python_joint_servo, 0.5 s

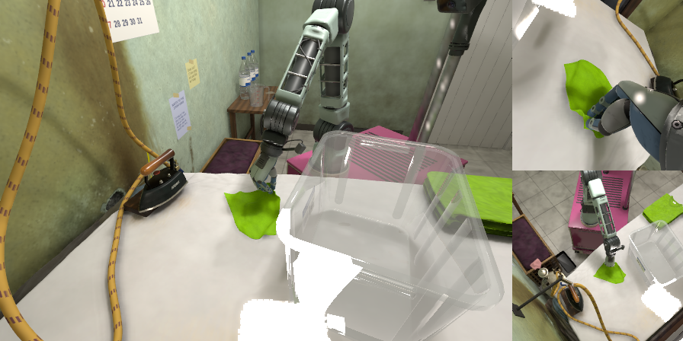R joints -6 9 21 118 -19 34 34, 742 144 853, -25 -2 -97, 96 10 -26, 0, tips 13 27 104, 19 39 105, 2 38 106, -11 38 102, -23 40 92. Camera 1065 638 1327, -41 -72 -57, -86 52 -3
arm.servo_j([-0.105, 0.165, 0.358, 2.052, -0.338, 0.592, 0.596])
arm.gripper.move(0.000)
arm.move_thumb(0.013, 0.027, 0.104)
arm.move_index(0.019, 0.039, 0.105)
arm.move_middle(0.002, 0.038, 0.106)
arm.move_ring(-0.011, 0.038, 0.102)
arm.move_little(-0.023, 0.040, 0.092)

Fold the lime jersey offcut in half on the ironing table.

arm.servo_j([-0.076, 0.269, 0.371, 1.918, -0.309, 0.760, 0.690])
arm.move_thumb(0.015, 0.044, 0.098)
arm.move_index(0.017, 0.031, 0.101)
arm.move_middle(0.004, 0.034, 0.103)
arm.move_ring(-0.011, 0.039, 0.102)
